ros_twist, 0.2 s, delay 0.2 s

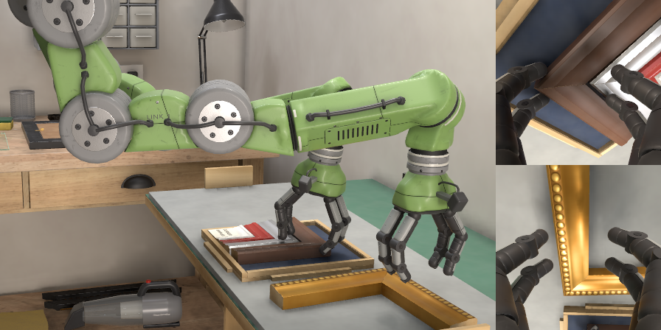R 570 -345 946, 0 0 -100, -100 -7 0, 60, tips 18 -38 146, 18 38 146, -18 38 147, -18 -38 146. L 504 -69 909, -12 12 -99, -70 70 17, 65, tips 18 41 147, 18 -40 146, -18 -41 146, -18 40 147. Base. Camera -57 -1347 1369, 32 92 -23, 95 -32 2

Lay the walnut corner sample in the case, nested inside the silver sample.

right_twist: {linear: {x: 0.001, y: -0.002, z: -0.001}, angular: {x: 0.00, y: 0.00, z: 0.00}}
right_gripper: {position: 0.061}
right_thumb: {thumb_x: 0.000, thumb_y: 0.000, thumb_z: 0.000}
right_index: {index_x: 0.000, index_y: 0.000, index_z: 0.000}
right_middle: {middle_x: 0.000, middle_y: 0.000, middle_z: 0.000}
right_ring: {ring_x: 0.000, ring_y: 0.000, ring_z: 0.000}
left_twist: {linear: {x: 0.001, y: -0.002, z: -0.001}, angular: {x: 0.00, y: 0.00, z: 0.00}}
left_gripper: {position: 0.065}
left_thumb: {thumb_x: 0.000, thumb_y: 0.000, thumb_z: 0.000}
left_index: {index_x: 0.000, index_y: 0.000, index_z: 0.000}
left_middle: {middle_x: 0.000, middle_y: 0.000, middle_z: 0.000}
left_ring: {ring_x: 0.000, ring_y: 0.000, ring_z: 0.000}
cmd_vel: {linear: {x: 0.000, y: 0.000}, angular: {z: 0.00}}
